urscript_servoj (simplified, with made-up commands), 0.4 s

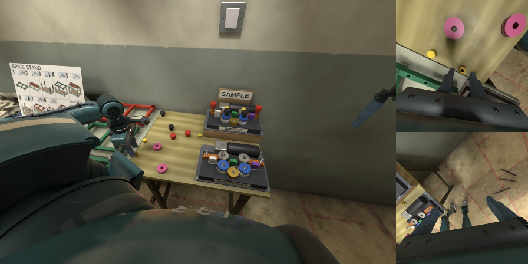R joints 105 31 -88 71 -81 104 -138, 546 -194 263, 0 0 -100, 0 -100 0, 110. L joints 103 118 -113 128 78 -84 -37, 222 468 45, 0 0 -100, -75 -66 0, 35. Torso joints 347. Base. Camera 96 48 479, 59 42 -69, 58 -81 0
right: servoj([1.8382, 0.5437, -1.5275, 1.2448, -1.4102, 1.8129, -2.4157])
right: rq_move(0)
left: servoj([1.7958, 2.0562, -1.9762, 2.2368, 1.3610, -1.4747, -0.6414])
left: rq_move(174)
set_torso([0.347])
set_base([0.000, 0.000, 0.0000])

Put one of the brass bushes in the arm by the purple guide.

left: servoj([1.7803, 2.0505, -2.0111, 2.2287, 1.3377, -1.4301, -0.6367])
